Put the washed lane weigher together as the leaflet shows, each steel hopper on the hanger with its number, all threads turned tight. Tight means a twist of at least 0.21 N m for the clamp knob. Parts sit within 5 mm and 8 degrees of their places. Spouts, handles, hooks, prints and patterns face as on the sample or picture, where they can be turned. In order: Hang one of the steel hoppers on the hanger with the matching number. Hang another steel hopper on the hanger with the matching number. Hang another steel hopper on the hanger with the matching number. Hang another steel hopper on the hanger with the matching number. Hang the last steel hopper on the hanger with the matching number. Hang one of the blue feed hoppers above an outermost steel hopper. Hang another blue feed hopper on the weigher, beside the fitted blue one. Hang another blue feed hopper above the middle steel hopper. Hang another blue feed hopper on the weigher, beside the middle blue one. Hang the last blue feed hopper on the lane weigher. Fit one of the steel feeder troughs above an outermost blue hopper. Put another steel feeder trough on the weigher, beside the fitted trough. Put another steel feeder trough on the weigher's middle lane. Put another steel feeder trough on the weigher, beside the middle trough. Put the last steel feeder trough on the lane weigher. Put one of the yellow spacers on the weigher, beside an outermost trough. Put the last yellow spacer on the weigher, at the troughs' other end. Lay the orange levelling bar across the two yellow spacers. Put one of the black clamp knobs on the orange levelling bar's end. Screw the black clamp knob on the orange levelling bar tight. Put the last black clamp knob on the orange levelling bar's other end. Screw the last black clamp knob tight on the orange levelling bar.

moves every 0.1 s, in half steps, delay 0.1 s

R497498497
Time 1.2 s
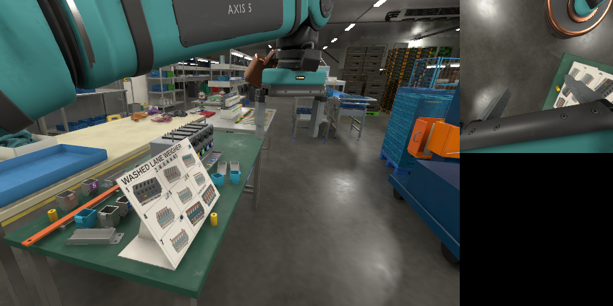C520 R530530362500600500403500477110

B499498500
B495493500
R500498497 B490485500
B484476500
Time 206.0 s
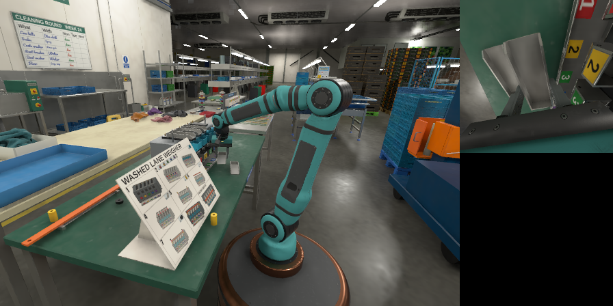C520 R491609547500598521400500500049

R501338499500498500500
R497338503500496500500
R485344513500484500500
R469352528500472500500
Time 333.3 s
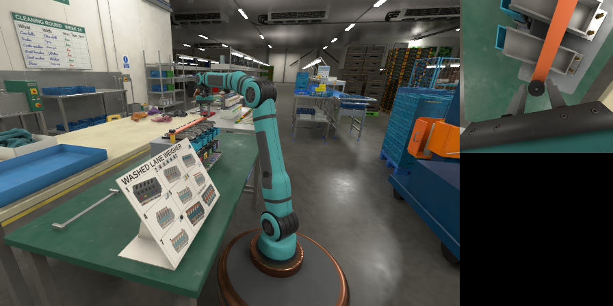C520 R460569619501600499412500453039

R504496499499342501500
R503496500500342500500
R501498499500344500500
R501498499500344500500
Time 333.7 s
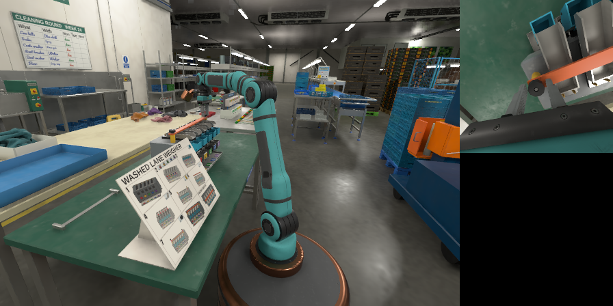C520 R460569619501600500476500403039

R503498497500344500500
R503498500500344500500
R503496500500342500500
R503496500499342499500
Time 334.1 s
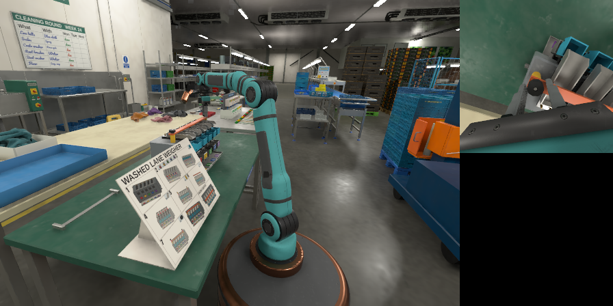C520 R460569619501600501555501416039

R501496499499342499500
R501498499499348499500
R501498499499374499500
R503500497500406500500
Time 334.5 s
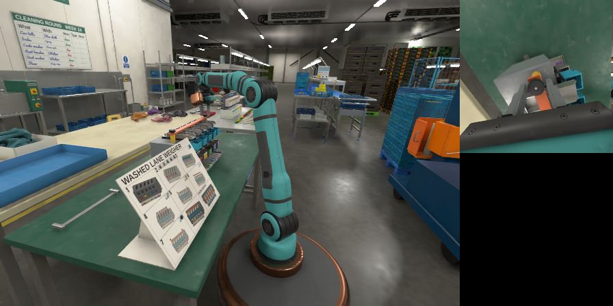C520 R460569619500600501598500481039

R503500497500444500500
hold
hold
R501496499500498500477
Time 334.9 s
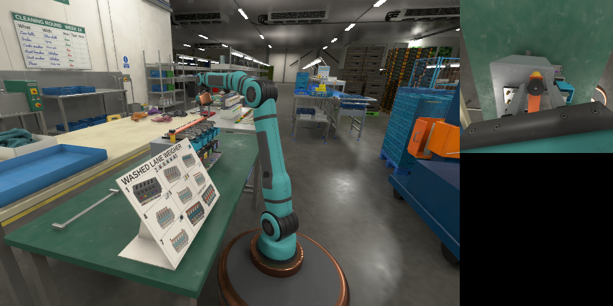C520 R460569619500600501600500506039

hold
hold
hold
R504496499500504500500
R504496499500528500500
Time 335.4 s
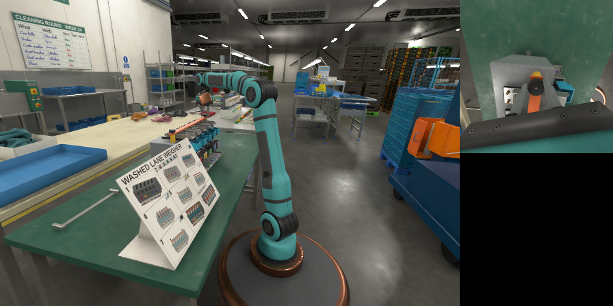C520 R460569619500600501600500505029

R504496499500556500500
R504496499500596500500
R504496499500624500500
R504496499500646500500
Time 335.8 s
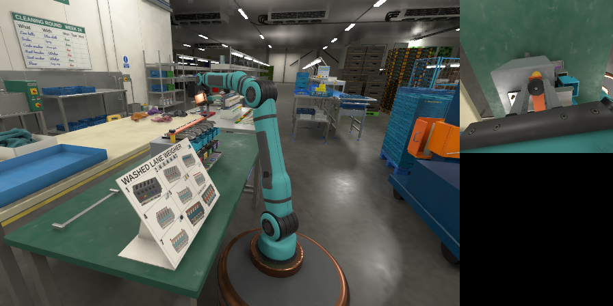C520 R460569619500600501594500467029

R504496499500654500500
R504496499500658500500
R506496497500658500500
R506496497500660500500
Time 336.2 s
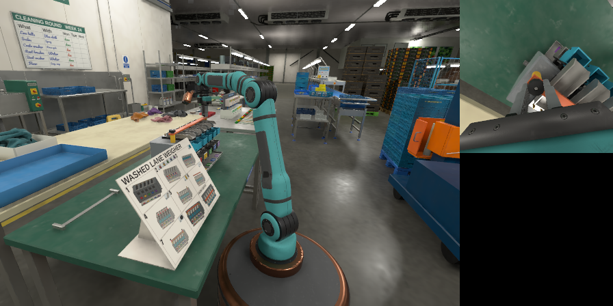C520 R460569619501600500541500409029

R506496497500660500500
R506496497500660500500
R507496496500660500500
R506496495500660500500
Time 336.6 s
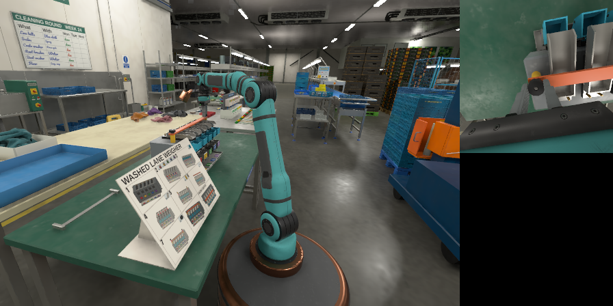C520 R460569619501600499460499408029

R506496495500660500500
R506496495500660500500
R506496495500658500500
R506496495500658500500
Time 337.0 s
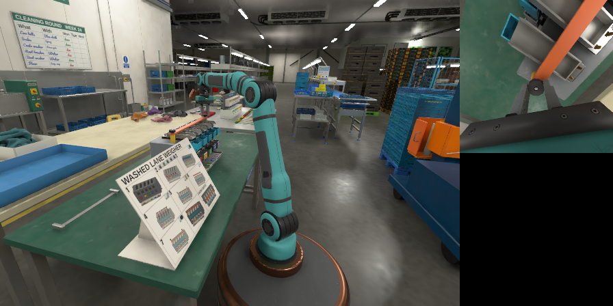C520 R460569620500600499402499478029

R505496493500658500500
R503496494500660500500
R503494494499660499500
R503494494499660499500
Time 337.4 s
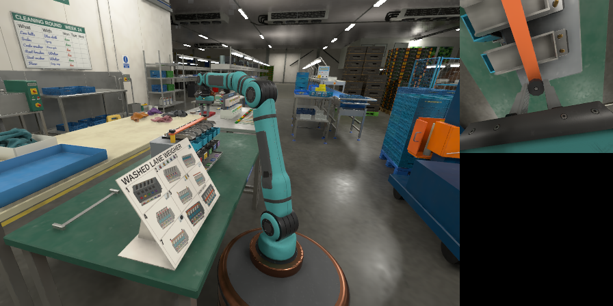C520 R460569620499600500413499549029

R503494494500660500500
R503494494500660500500
R502494496500660500500
R502494496499658501500
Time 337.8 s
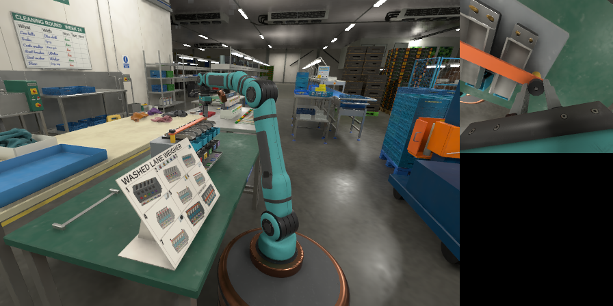C520 R460569619499600501478499598029

R502494496499656501500
R502494496499640501500
R500494497499616501500
R500494497499576501500
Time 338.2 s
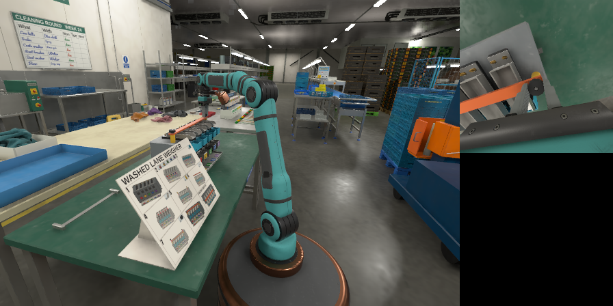C520 R460569619500600501552499586029

R500494497499542501500
hold
hold
R501494499
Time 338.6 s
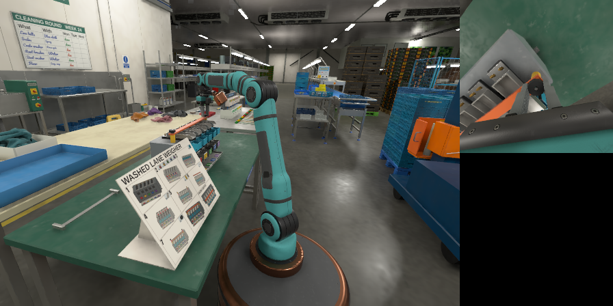C520 R460569619500600501566499575029

hold
R501494499499500501510
hold
hold
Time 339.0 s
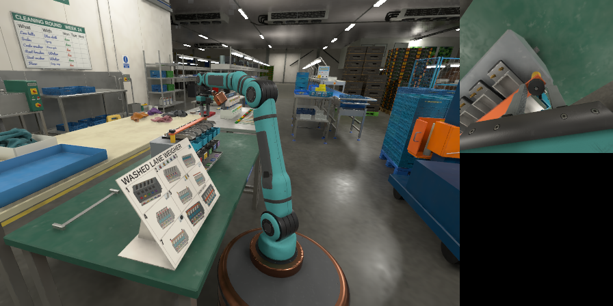C520 R460569619500600501567500575039

hold
R503498497500496500500
R503498497500484500500
R503498497500466500500
